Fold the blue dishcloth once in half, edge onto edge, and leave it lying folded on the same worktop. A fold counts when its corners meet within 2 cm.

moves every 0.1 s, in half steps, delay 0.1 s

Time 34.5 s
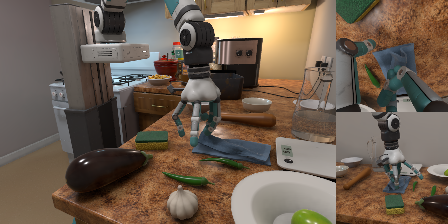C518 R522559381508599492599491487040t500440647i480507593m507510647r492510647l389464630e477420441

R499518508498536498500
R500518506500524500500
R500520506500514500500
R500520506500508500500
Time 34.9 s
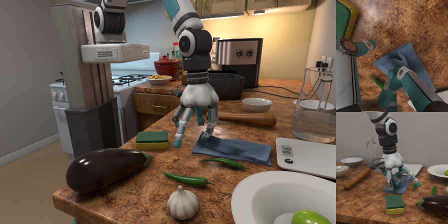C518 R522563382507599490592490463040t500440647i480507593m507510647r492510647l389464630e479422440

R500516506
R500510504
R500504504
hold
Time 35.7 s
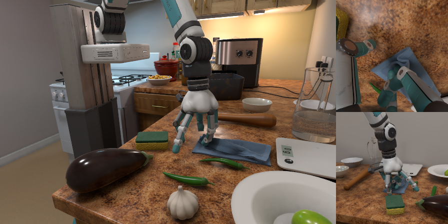C518 R522566383506599490592490461040t500440647i480507593m507510647r492510647l389464630e480423440

R505470492498504500500
R509474491500506502500
R512490495502506502500
R514504501502506502500
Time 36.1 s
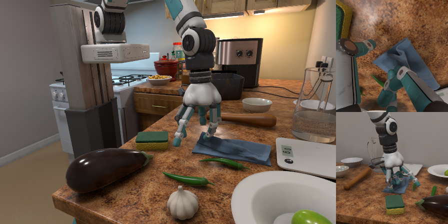C518 R524561381506599490590491457040t500440647i480507593m507510647r492510647l389464630e480422441

R510516505
R504520506500502502500
R500518506
R500514504500502500500
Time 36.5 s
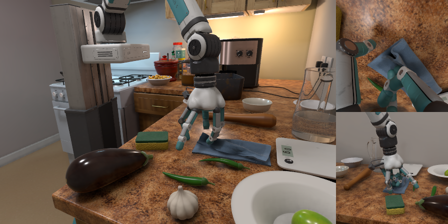C518 R526566382504599490589492455040t500440647i480507593m507510647r492510647l389464630e482425440

R498506502
hold
R498500502
hold
hold
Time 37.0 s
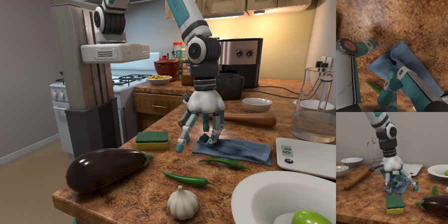C518 R526567382504599490589492455040t500440647i480507593m507510647r492510647l389464630e482426440

hold
Rt500522500
Rt500510505
Rt500512504
Rt500512503
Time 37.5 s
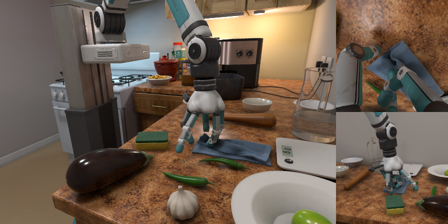C518 R526566382504599490589492455031t500454650i480507593m507510647r492510647l389464630e482426440

Rt500514502
Rt500515501
Rt500515500
Rt500515499
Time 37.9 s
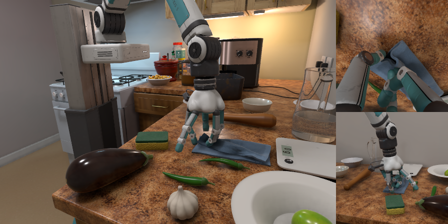C518 R526566382503599490589493455020t500470652i480507593m507510647r492510647l389464630e482426440

Rt500518497
Rt500523492
Rt500528486
Rt500519488
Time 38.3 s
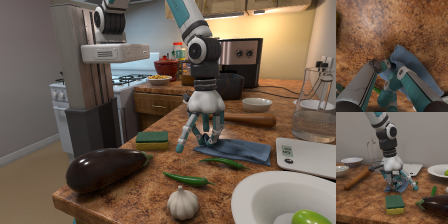C518 R526567382504599490589492455005t500494646i480507593m507510647r493511647l389464630e482426440

Rt500509494
Rt500505496
Rt500504497
Rt500490500
Rt500490500
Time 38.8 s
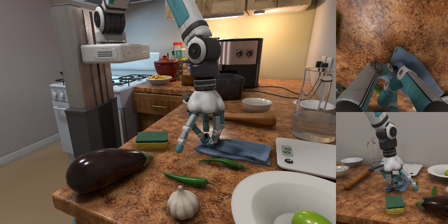C518 R526567382504599490589492455005t500496644i480507593m507512647r492512648l389464630e482426440

Rt500490499
Rt500485502
Rt500484503
hold
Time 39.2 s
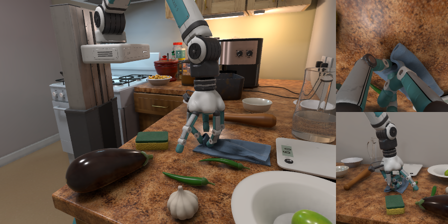C518 R526567382504599490589492455014t500481645i480507593m507510647r492511647l389464630e482426440

hold
hold
hold
hold
R500498502504500506500
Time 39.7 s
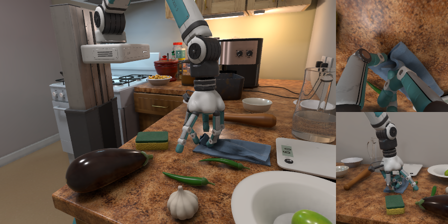C518 R526567382504599490589492455020t500472647i480507593m507510647r492510647l389464630e482426440

R500498500507500511500
R502498500507500513500
R502498500505500512500
R500498502503500508500
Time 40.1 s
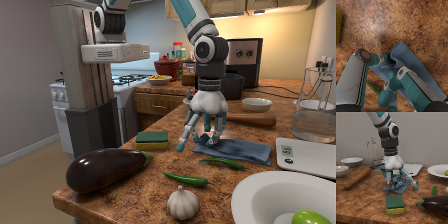C518 R526566382495600495589502455019t500472647i480507593m507510647r492510647l389464630e484430439

R498498502502500504500
hold
hold
Rt500511502
Rt500512501
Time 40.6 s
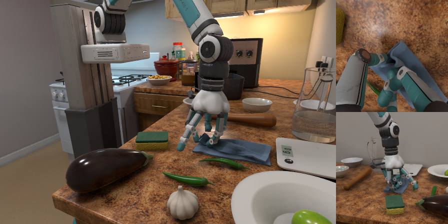C518 R526566382493600496589504455019t500472647i480507593m507510647r492510647l389464630e485430439

Rt500514499
Rt500519494
Rt500518493
hold
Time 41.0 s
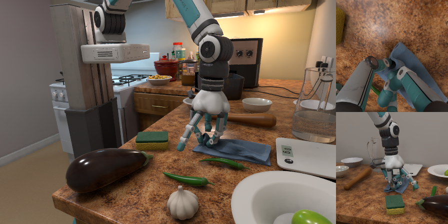C518 R526566382493600496589504455006t500492645i480507593m507510647r492510647l389464630e485430439

hold
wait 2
R498494500500498498500
R498488498498496498500
R494484494498492498500
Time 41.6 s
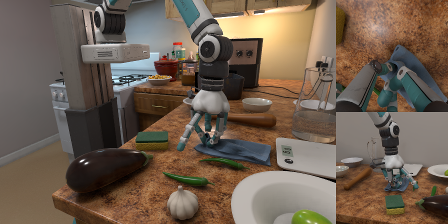C518 R526566382494600496590504456005t500496644i480507593m507511647r493511647l389464630e484429439

R491486491498488498500
R485490485498484498500
R483494481498482500500
R485496481496482500500
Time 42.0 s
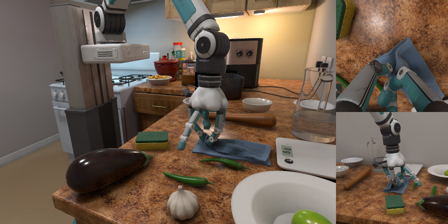C518 R524563379496600494594502465005t500496644i480507593m507512648r492512647l389464630e482428438

R487498485496484498500
R492498493498490498500
hold
hold
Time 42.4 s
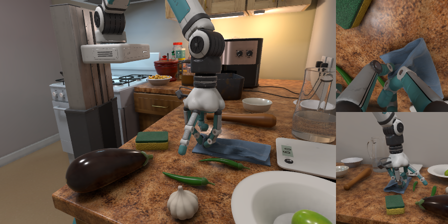C518 R522563376497600492597500474005t500496644i480507593m507512648r492512647l389464630e481427438

R494504498500498500500
R490508493500494500500
R489508489500492500500
R491506489500492500500
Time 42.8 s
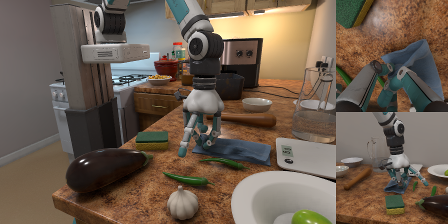C518 R521565375498600492597501477005t500496644i480507593m507512648r492512647l389464630e480429436

R492506493502492500500
R494504498502494498500
hold
R498498502500500500500
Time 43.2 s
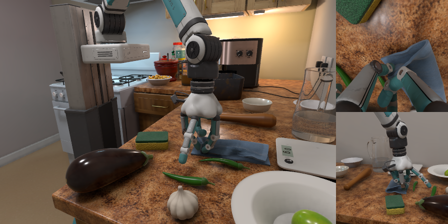C518 R520566373499600493598500482005t500496644i480507593m507512648r492512647l389464630e480430435

hold
hold
Rt500490499
hold
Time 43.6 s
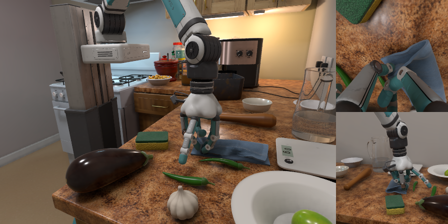C518 R520566373498600493598500482006t500495643i480507593m507512648r492511647l389464630e480430435

Rt500490499
Rt500484503
Rt500482504
Rt500482503
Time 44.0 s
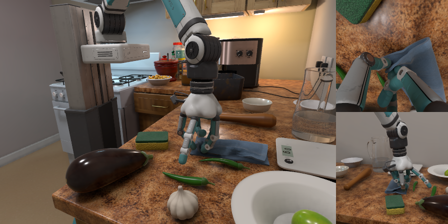C518 R520566373498600493598500482017t500476645i480507593m507510647r492510647l389464630e480430435

hold
hold
hold
hold
R498496502500498500500
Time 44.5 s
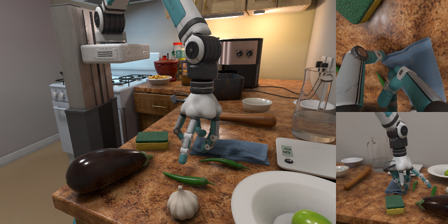C518 R520566373498600493598500482024t500465646i480507593m507510647r492510647l389464630e480430435

R494492502
R486494503502500502500
R480498505
R474500504500500502500
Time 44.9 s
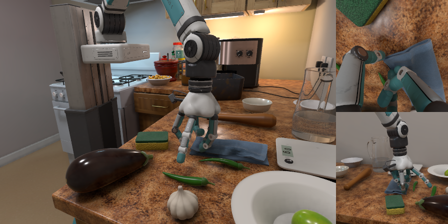C518 R517566373497600494598502483024t500465646i480507593m507510647r492510647l389464630e479429435

R472498504500500502500
R474494504500500502500
R478486504500500502500
R486468503500500502500
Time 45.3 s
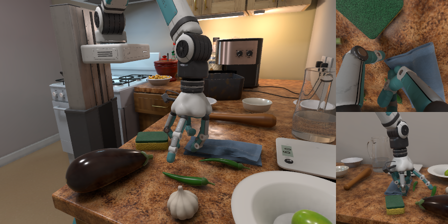C518 R512565374496600494598503483024t500465646i480507593m507510647r492510647l389464630e476427435

R492450505
R495428512500500498500
R499414516500500496500
R502414522498500496500
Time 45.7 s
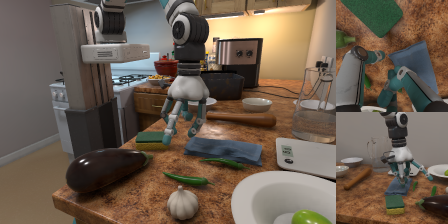C518 R511550375497600494598502483024t500465646i480507593m507510647r492510647l389464630e473416441

R504424524
R502442522500500498500
R503462518
R501480510
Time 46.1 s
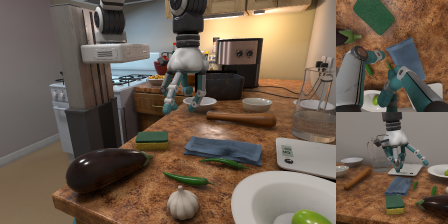C518 R512537380499600493598500483024t500465646i480507593m507510647r492510647l389464630e469407448

hold
hold
hold
hold
